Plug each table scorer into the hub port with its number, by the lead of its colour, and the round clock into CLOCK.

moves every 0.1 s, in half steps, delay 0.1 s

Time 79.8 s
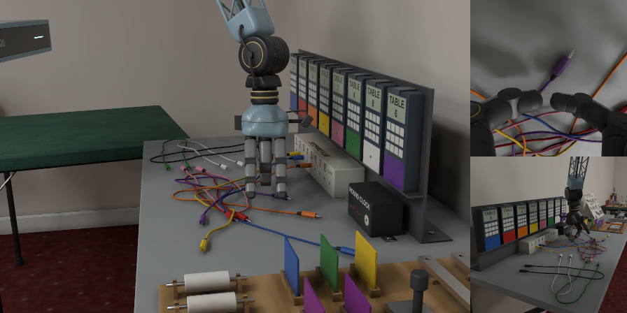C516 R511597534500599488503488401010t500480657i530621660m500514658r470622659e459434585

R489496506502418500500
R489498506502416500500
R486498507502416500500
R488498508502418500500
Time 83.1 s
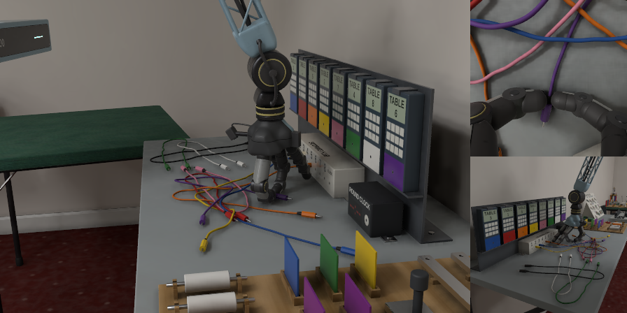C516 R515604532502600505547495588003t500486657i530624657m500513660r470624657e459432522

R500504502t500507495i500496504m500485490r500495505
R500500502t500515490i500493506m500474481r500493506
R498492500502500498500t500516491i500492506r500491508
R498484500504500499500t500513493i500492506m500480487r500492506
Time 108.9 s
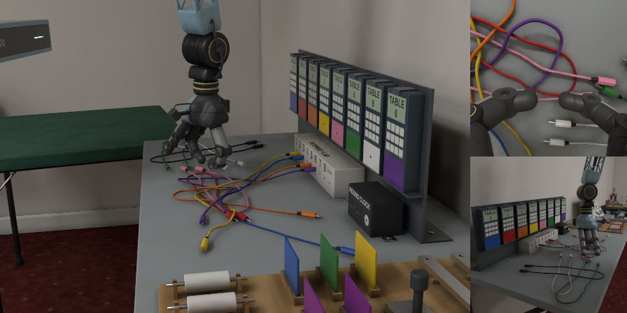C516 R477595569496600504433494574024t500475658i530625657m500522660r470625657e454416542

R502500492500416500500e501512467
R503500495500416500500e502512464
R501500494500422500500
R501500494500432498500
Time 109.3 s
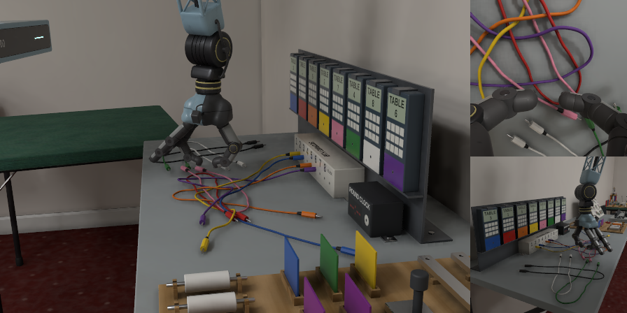C516 R478595568494600501403494521024t500475658i530625657m500522660r470625657e454418534

R501500496500446498500
R501498496500460500500
R500498498500478500500
R500500498500492500500
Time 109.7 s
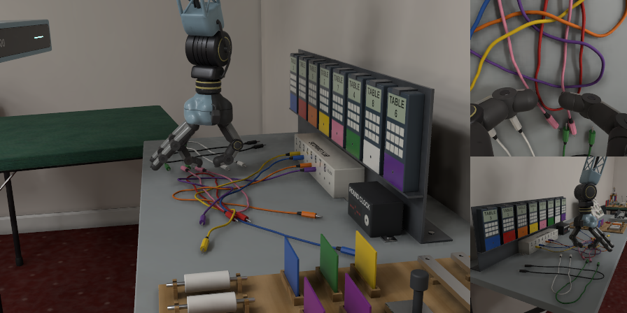C516 R478595567495600499402495480024t500475658i530625657m500522660r470625657e454420529

hold
R500500500
R500496500t500503500m500499500
R500480500t500501500m500499500
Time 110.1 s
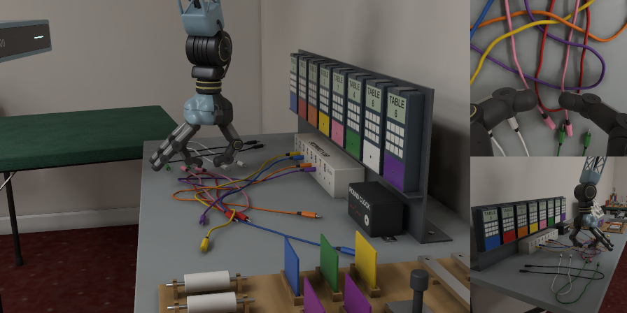C516 R478595566495600499403495476024t500475658i530625657m500522660r470625657e454420528

R500464498t500505498i500497502m500493497r500498502
R512456484500498500500t500501500i500499500m500499500r500500499
R526460465500496498500i500501499m500499500
R551478435501494496500t500505498i500498502m500492497r500498502
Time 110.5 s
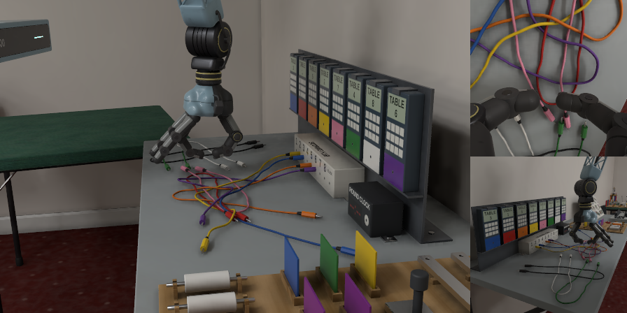C516 R479589565495600499403495476017t500478657i530622659m500518658r470624658e451416525

R566498412501492496500t500500501i500501499m500500501r500503497
R573520407501492496500t500502500i500500501m500498500r500504496
R565532416501492496500t500500501i500502498m500504502r500505496
R542540448501494496500m500502501r500503497
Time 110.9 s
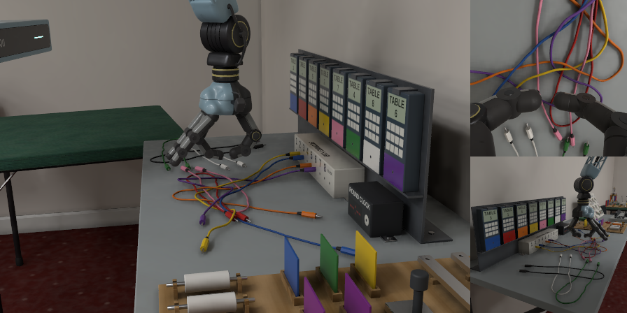C516 R491587549497600499404497471014t500479657i530623658m500517659r470621660e448419511

R520540476r500504496
R506528493m500501501r500502498
hold
hold
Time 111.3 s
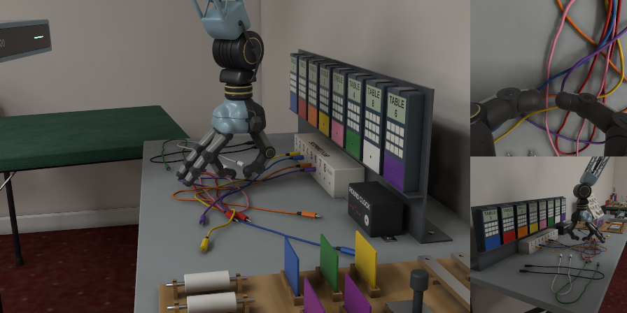C516 R497595542499600500405499468015t500479658i530624657m500518660r470624657e450427505

R500498502
hold
hold
R500490500500510500500
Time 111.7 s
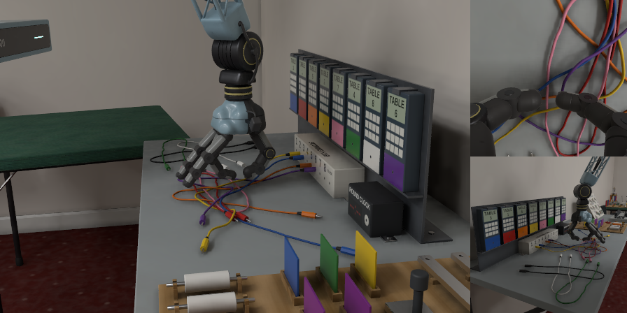C516 R497595542499600500405499468016t500480658i530624657m500519660r470625656e450426506

R500482502500524500500
R499476506500548500500
R496476509500566502500
R496478511500578502500
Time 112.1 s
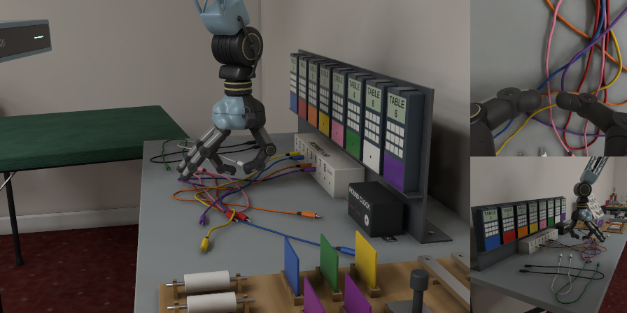C516 R497592543499600500401499486016t500480658i530624657m500519660r470625656e449423508

R497482514500582502500
R497488516502584502500
R497492516502584502500
R494494517502584500500
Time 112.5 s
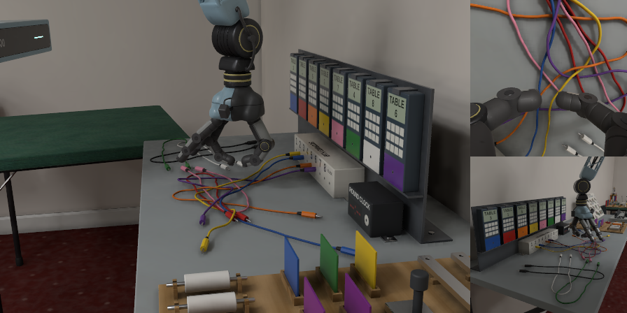C516 R496588545498600501410498543016t500480658i530625657m500519660r470625656e449417517

R494496517500584500500
R496498518500584500500
R494500517502584502500
R494500517502584502500
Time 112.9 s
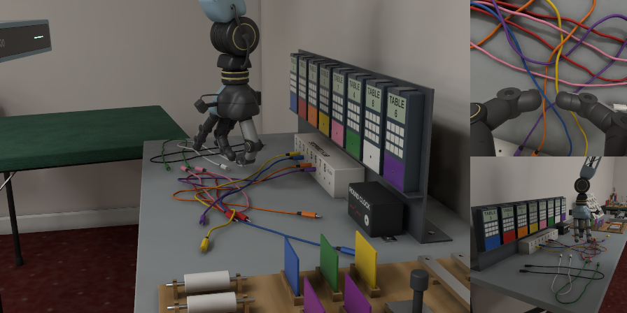C516 R495587549499600502452497587016t500480658i530625657m500519660r470625656e450414527

R494500517502584500500
R494502519502584500500
R494506519502584500500
R494510517500582500500
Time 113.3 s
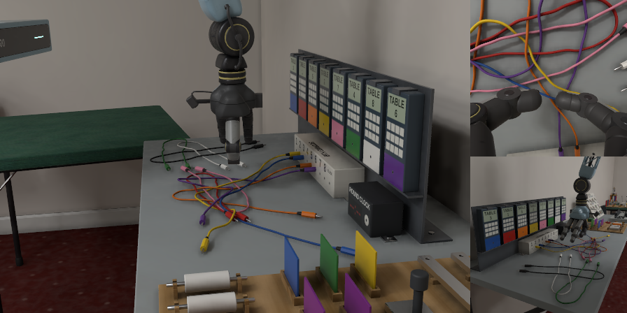C516 R494588553500600504511496599016t500480658i530625657m500519660r470625656e451412537

R496514518500582500500
R494520517500580498500
R495526513500574498500
R496534507500554500500
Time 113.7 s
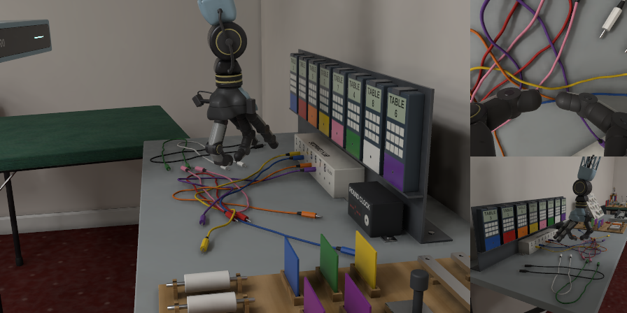C516 R493591556503600504566495575016t500480658i530625657m500519660r470625656e452412548

R499538504500532500500
R500540500500516500500
R500536502500506498500
R500532502500502498500
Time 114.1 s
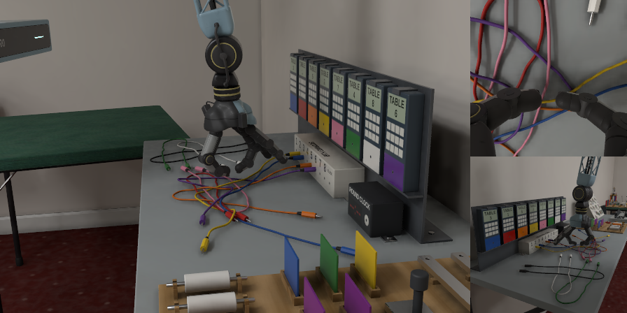C516 R493598557504600503585495553016t500480658i530625657m500519660r470625656e456418553

R500528500
R500516498r500499501
hold
R500506500t500499501r500497503
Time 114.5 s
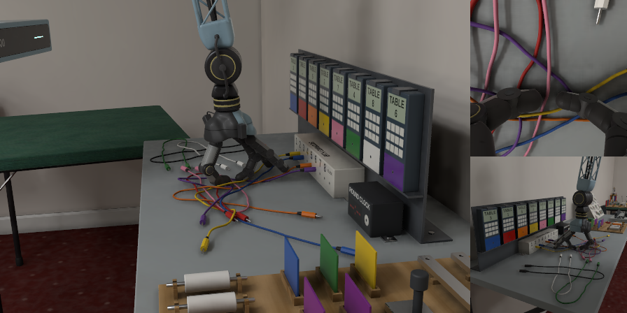C516 R493603557505600503585494552015t500480657i530625657m500519660r470627655e458422553

hold
Rt500501501m500498500
Rt500504501m500495500r500498502
hold
Rt500504501m500495500
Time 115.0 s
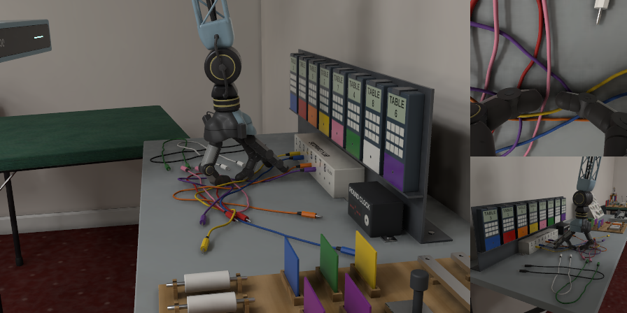C516 R493603557505600503585494552013t500480657i530625657m500517660r470627655e458422553

Rt500504501m500495500
Rm500495500
Rt500503500m500495500
Rt500504500m500495500
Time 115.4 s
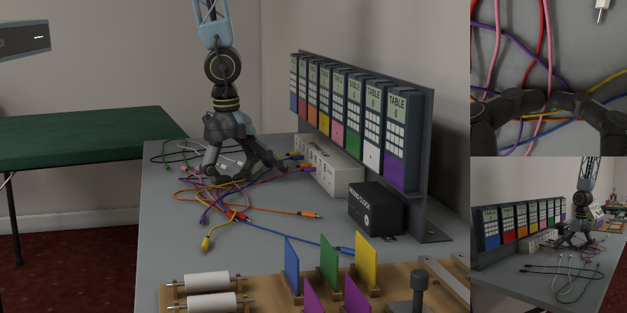C516 R493603557505600503585495552003t500484658i530625657m500511660r470627655e458422553

Rm500495499
Rt500499500m500494499
Rt500499500m500497499
Rt500502499i500499502m500496497r500497502
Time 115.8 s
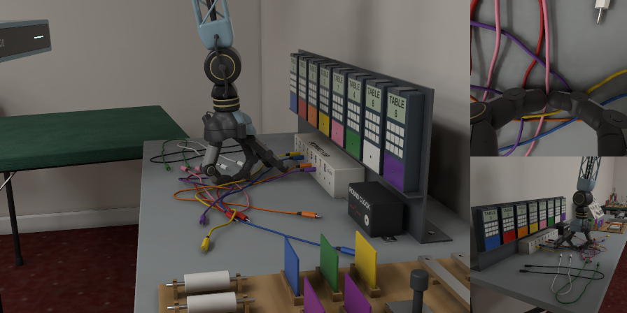C516 R493603557505600503585494552000t500485658i530625657m500508661r470627655e458422553

Rt500505498i500496504m500494496r500494505
Rt500506498i500493506m500492495r500492507
Ri500493506
R500502500i500492506r500493506
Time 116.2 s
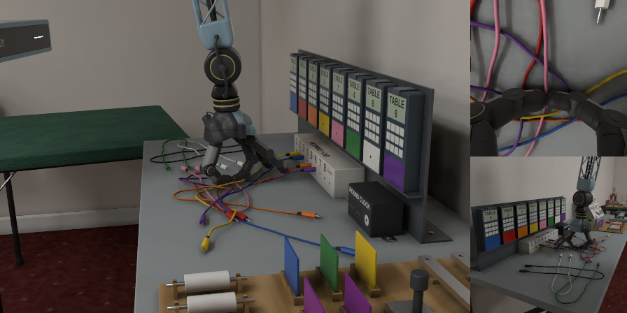C516 R493603557505600503585494552000t500485657i530621660m500507660r470624658e458423553

R500498500i500492506r500492506
R507488497503498497500i500492506r500492506
R513478495506494493500i500492505r500492506
R524474491506480493500i500492505r500492506
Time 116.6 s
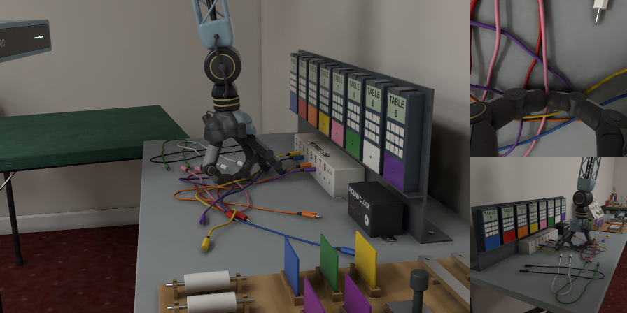C516 R494602557506600503585493553000t500487657i530612667m500506660r470617663e458422552

R537478489505464495500i500492505r500492505
R548486488505444497500i500492505r500492505
R552494485503432497500r500492505
R550498484502434498500t500504498r500492505
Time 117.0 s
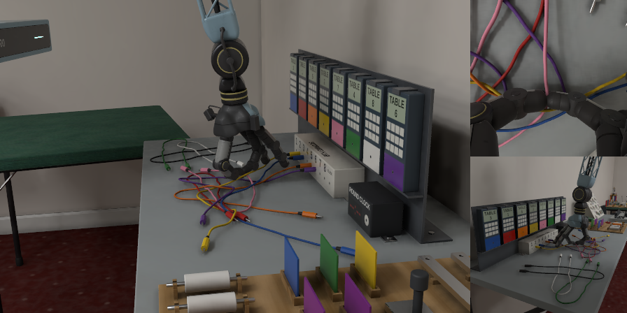C516 R501598556508599509569488572000t500487657i530603673m500506659r470607670e456420540

R543502489502442498500i500499500m500493496r500493504
R530512492502460498500r500496502
R515518495502480500500r500499500
R504516501500494500500t500501499i500507496m500498498r500507496
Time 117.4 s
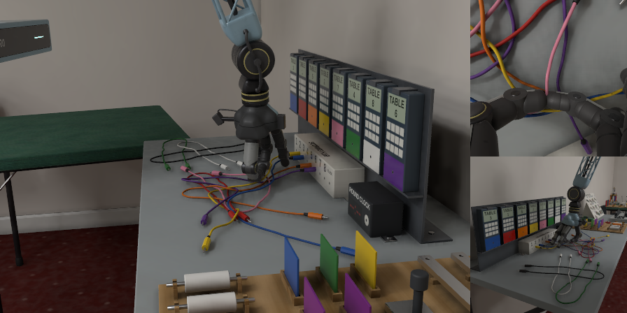C516 R509599553505599513534486593000t500487657i530599675m500506659r470599675e457426527

R500506500t500496500i500516490m500506500r500516490
Rt500493501i500522485m500512501r500522485
Rt500493500i500516489m500512500r500519486
R500500500i500512491r500512490
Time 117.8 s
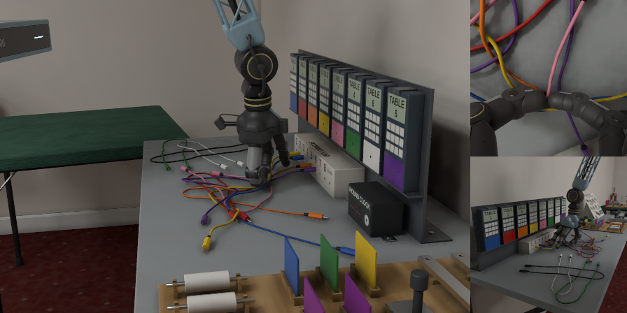C516 R510601553504599513532486594004t500484657i530613666m500511660r470612667e458428526

Rm500503500
Rt500499500
Rt500500501
Ri500502498
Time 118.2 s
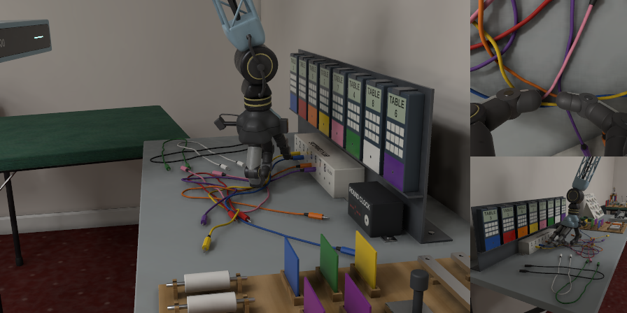C516 R510601553504599513532486594016t500479657i530623658m500519660r470624657e458428526

hold
hold
R498480500
R492464498500506500500
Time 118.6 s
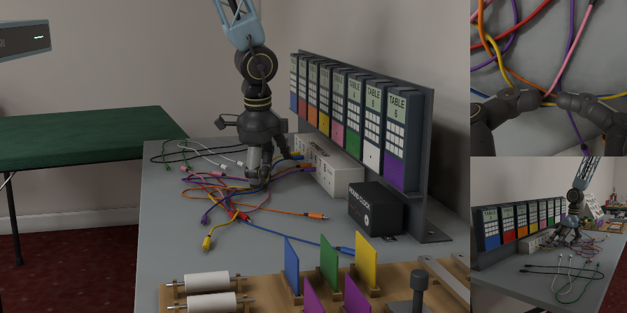C516 R510601553504599513532486594016t500479658i530623659m500519660r470624657e458428526

R466466495500528500500
R442482494500554500500
R445494499500572502500
R462498504498582502500
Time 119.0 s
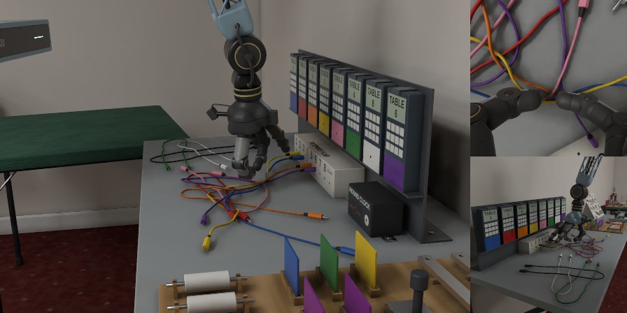C516 R504595552507599512549486586016t500479658i530623659m500519660r470624657e455420530

R478500508497586503500
R486500509499586504500
R490500508500584502500
R492500510498584502500
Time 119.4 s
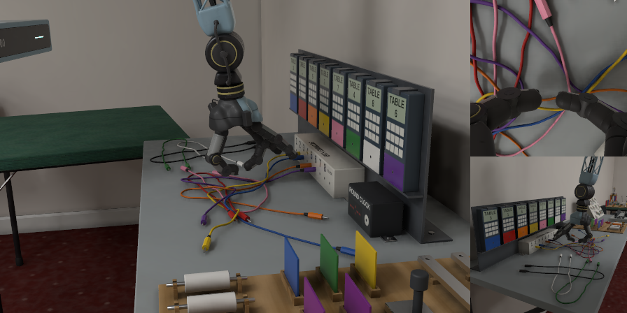C516 R498595553511599506590488542016t500479658i530623659m500519660r470624657e454416544

R493500513497584503500
R497500514499586504500
R498502510500586502500
R498500510500584502500e495510593
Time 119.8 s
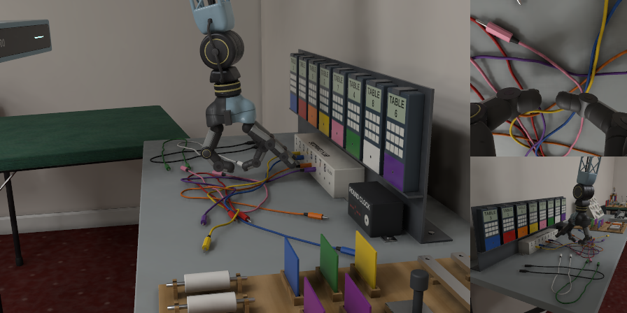C516 R497595555510599499598490481016t500479658i530623659m500519660r470624657e454416561

R499500512500584502500e492514594
R499500514502584502500e490518594
R500500510502584502500e489522592
R502500511502584502500e489526588
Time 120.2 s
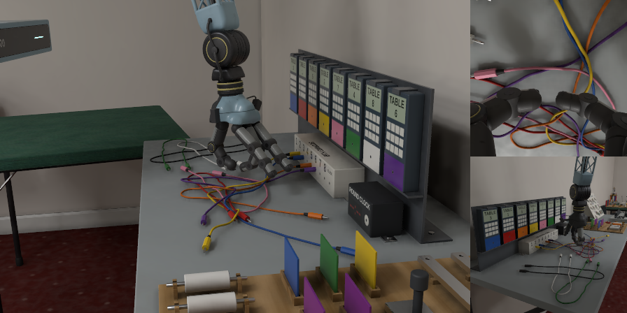C516 R496595557506600494568492427016t500479658i530623659m500519660r470624657e453418579

R504502511500586502500e488530583
R504502511500586500500e490532578
R504500509502584500500e489534569
R508498510502584500500e491534561
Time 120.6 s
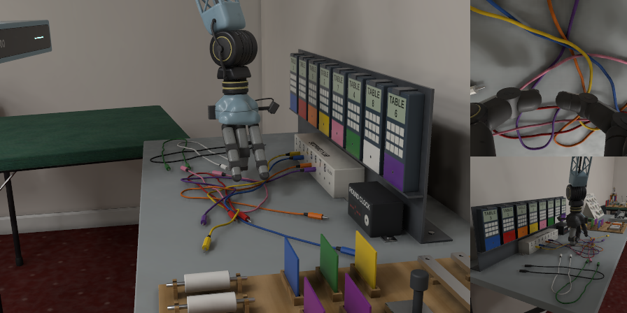C516 R497595559501600493513493401016t500479658i530623659m500519660r470624657e451424596

R512502509502582500500e493536554
R516500510500576500500
R517502506500558500500
R518500504500536500500
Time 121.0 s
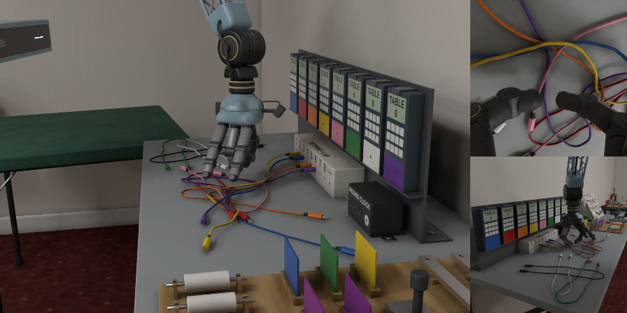C516 R499595561497600495455494411016t500479658i530623659m500519660r470624657e449431608

R512500501500518500500
hold
R500500500500500498500
hold
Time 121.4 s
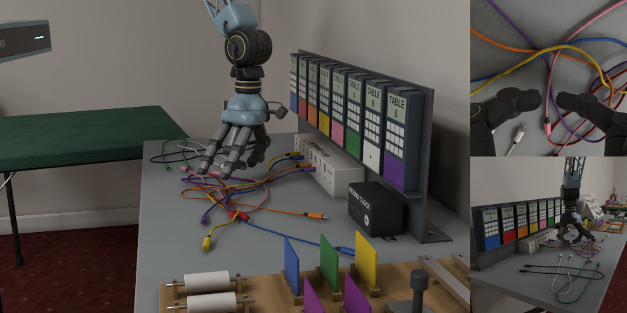C516 R502595562496600495440494420016t500479658i530623659m500519660r470624657e449434610

hold
R486502509500496502500
R467506522497494503500
R447512536495492503500
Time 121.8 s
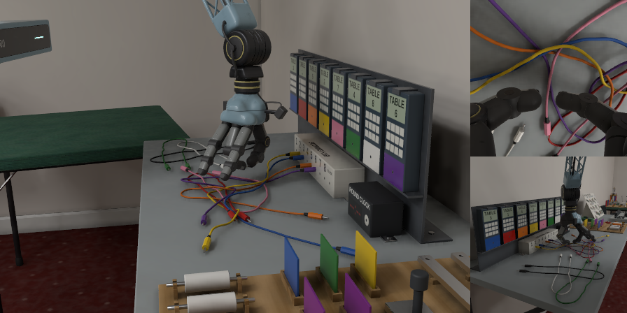C516 R501595562497600495441494420016t500479658i530623659m500519660r470624657e449433610

R437516544493490505500
R452522533495492503500
R474528517498494502500
R491530504500498502500
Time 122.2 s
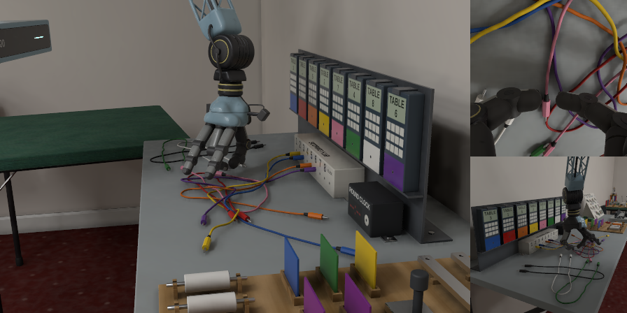C516 R490598570495600492446490416016t500479658i530623659m500519660r470624657e444433617

R498526502
R500516500
hold
hold
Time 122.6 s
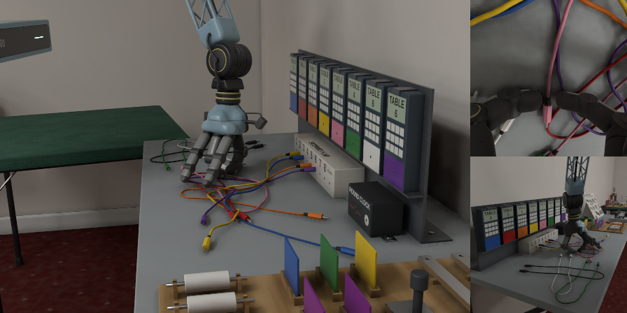C516 R489603571494599491447490416015t500480657i530623659m500519660r470624657e446436617

Rt500502501i500502498m500497501
R498504498t500504501m500496501
Rm500495500
Rt500503501m500495500
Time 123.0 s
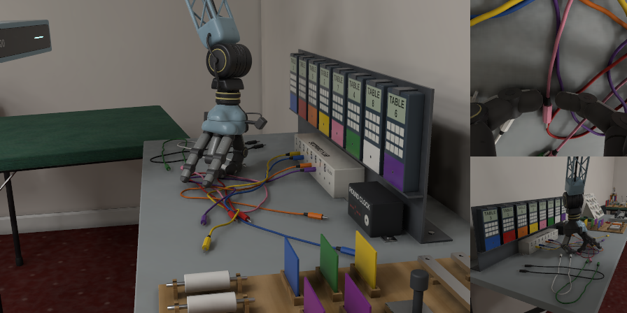C516 R489603571494599491447490416012t500482657i530622659m500517660r470624657e446436617

R500504500t500503500m500495500
Rm500495500
R500502498t500503500m500495500
R500498498t500503501
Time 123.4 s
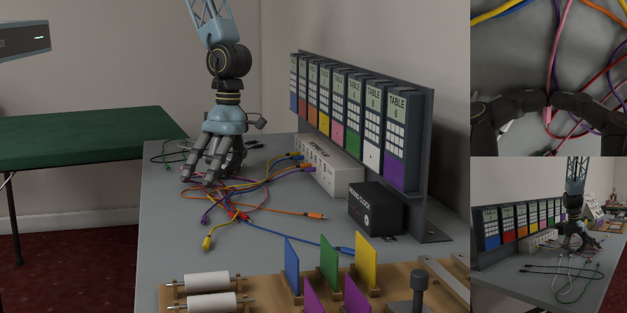C516 R489603571494599491447490416004t500485657i530622660m500512660r470624657e446436617

R500492500498500502500t500503501m500496501
R500484500t500502499m500495498r500500501
R500472500495500503500t500503498i500501499m500495497r500498502e477498532
R502464498493500505500t500504497i500499500m500494496r500496504e471500541
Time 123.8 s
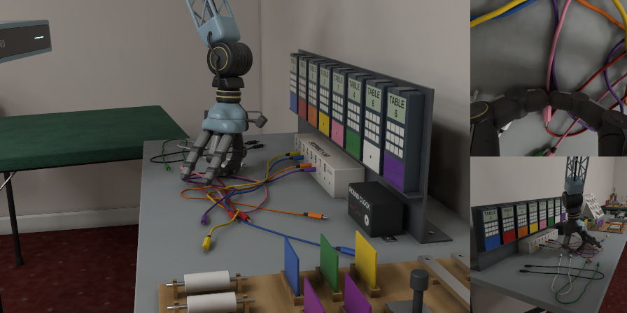C516 R489601571494599490447488416000t500487658i530622660m500509661r470625656e444436619

R504466501491500506500i500499501m500493497r500493506e473504541
R504472499491500504500i500499500m500493496r500493506e479506530
R503484497495500503500t500505498i500501499m500492496r500495504
Rt500505497m500491495r500497503
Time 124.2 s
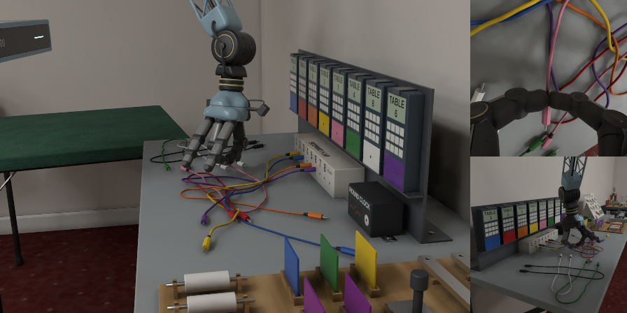C516 R489595570490598485447482417000t500488658i530619662m500508660r470619662e439436626

Rt500506497i500495504r500498502
Rt500506496i500495504m500490494r500498501
R500498500500498500500t500507496m500489494r500500499
R500494500498488500500
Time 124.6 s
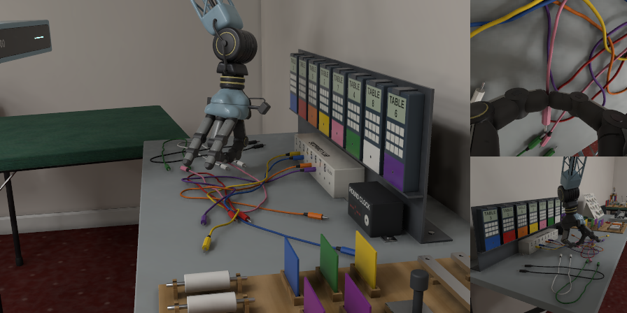C516 R489594570490598484448481417000t500488658i530616664m500508660r470616665e439436627

R500488500498474500500t500508495i500498501m500487492
R502480498498452500500
R506478493498434500500t500509495i500497502m500486492r500505496
R510480490498422498500i500496502m500485491
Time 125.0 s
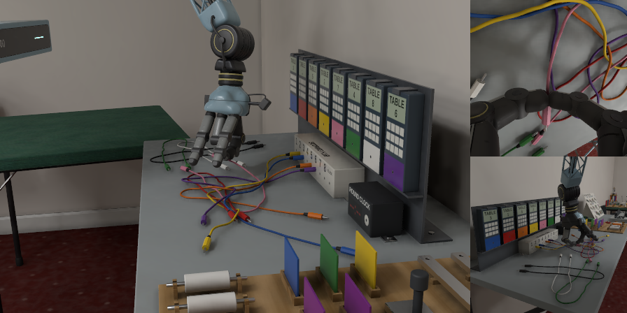C516 R490592570493598482464480409000t500488658i530613666m500508660r470611668e437432626

R513484486498418498500
R516486483498416498500t500510494i500497502m500484490r500504497
R516490481498416498500t500511493i500498501m500483489
R516492481498420498500
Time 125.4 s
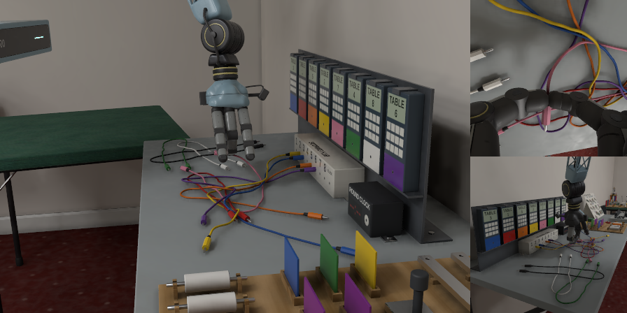C516 R493588567506598480520479404000t500488658i530609668m500508660r470611668e439421614

R516494483500428498500t500512493i500498501m500481488r500503498
R517496485501432496500
R516498483501436496500t500513492i500498501m500480487r500502499
R516498483500436498500i500498502m500479486
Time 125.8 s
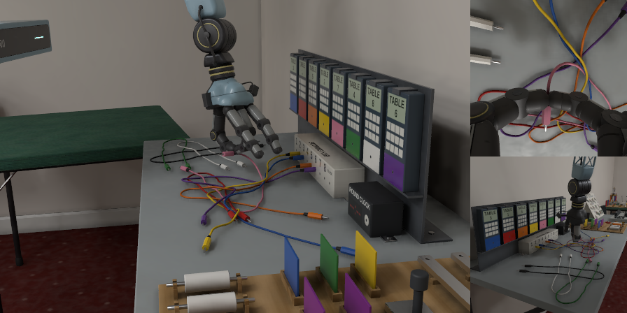C516 R496587564517597485567478429000t500488658i530607670m500508661r470613667e445412592

R516498483502438498500t500514491i500497502m500478485
R516498483502438498500r500499501
R516500481502438498500t500515490i500497501m500477484r500498501
R516500481502436498500
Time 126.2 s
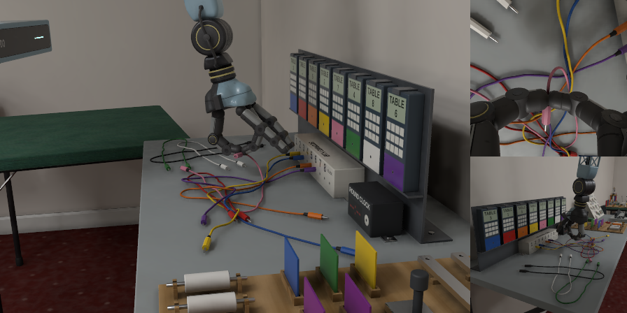C516 R500587561523597495591476466000t500488658i530604671m500508661r470614666e449409569

R518500481504434499500t500516489i500498501m500476482
R517500479504434499500m500475482r500496503
R517500479504436499500i500498501m500474481r500494504
R516502481504436501500
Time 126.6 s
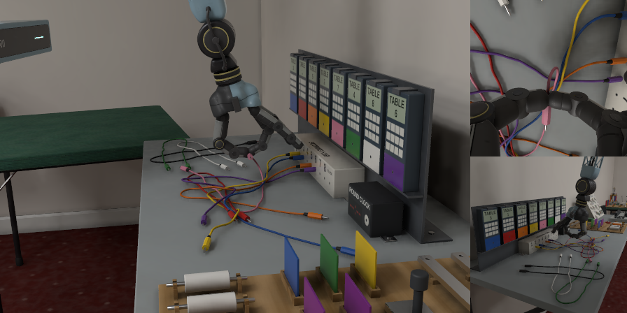C516 R504587558524597507596476512000t500488658i530602672m500508661r470611668e450410545

R521500480504434501500t500517488i500498501m500473480r500498501e495530378
R521502480504430501500t500518488i500498501r500498501e493538380
R523504480504426501500i500498502m500472479r500498501e492550376
R527506479504420501500
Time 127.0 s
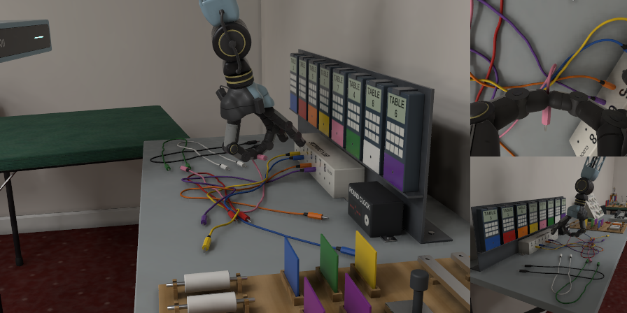C516 R508586554517597519579475556000t500488658i530600673m500508661r470606671e449415522

R533510478504416501500t500519486i500497501m500470477r500497502
R537514481504416501500i500497501r500496502
R542520486504418501500t500520486i500497501m500469476
R549528490503420503500
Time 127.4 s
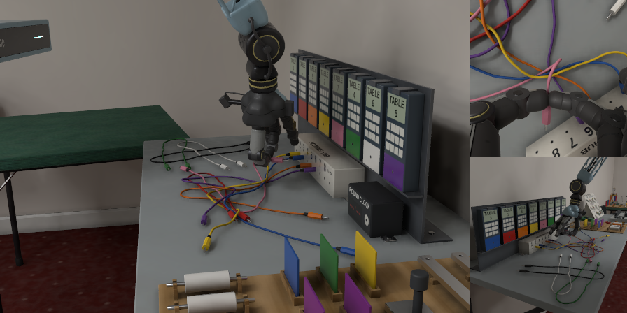C516 R514588551503596527534474590000t500489659i530597675m500508661r470602673e449430500

R550536494502434502500r500497501
R545538501502454500500
R529528506500474500500t500520485i500499501r500497501
R512514502r500496501
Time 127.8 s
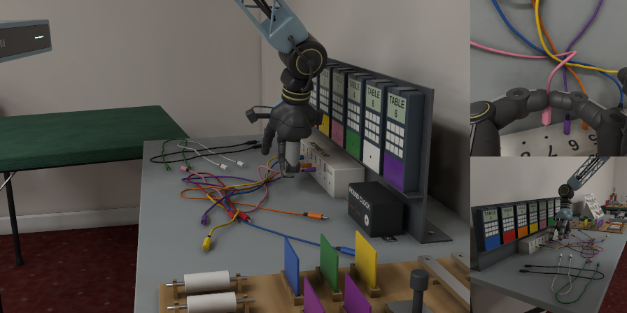C516 R524595549488596527489472595000t500489659i530596676m500509661r470598675e454450495

hold
hold
hold
R516502503
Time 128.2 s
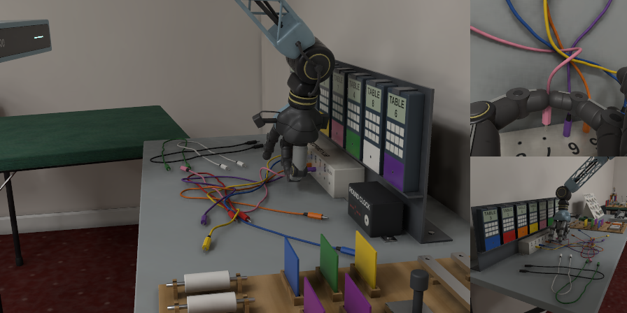C516 R525596550487596526485472595000t500489659i530595677m500509661r470594676e455453496

R530502504
R528506504
R518506504
R510506502
